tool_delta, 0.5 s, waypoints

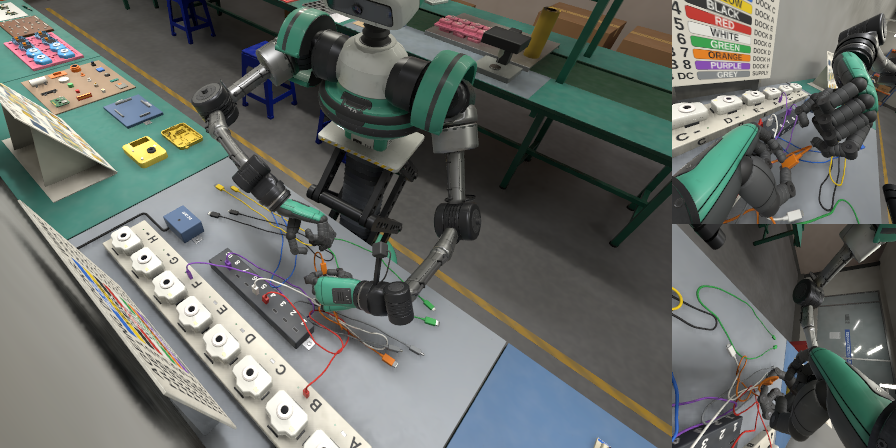R -11 649 488, 19 74 -65, 97 -3 25, 13, tips 17 27 106, 18 67 108, 6 43 75, -10 40 66, -22 39 60. L 11 699 475, -19 60 78, 97 -1 24, 3, tips 18 -34 107, 18 -57 109, 7 -45 62, -10 -43 55, -22 -42 51. Base. Camera 796, 4 74 67, 100 -6 0

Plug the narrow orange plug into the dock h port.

R500500500500500500501t500500500i500500500m500501500r500500500l500500500 L513483513500503502497t500490495i502511494m500500500r500500500l501501501 B500500500
